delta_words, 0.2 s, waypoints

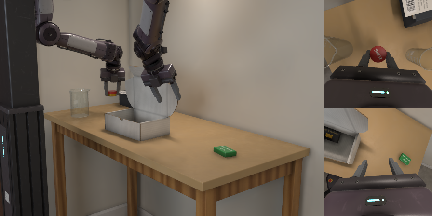R 25 271 1441, 37 87 34, 88 -21 -42, 64. L -237 343 1947, -9 94 33, 96 0 27, 45. Base. Camera 450, 0 21 98, 100 0 0

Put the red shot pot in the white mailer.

R right 0 L right 15 up 19 near 17 cw 16 close 6 B500500500
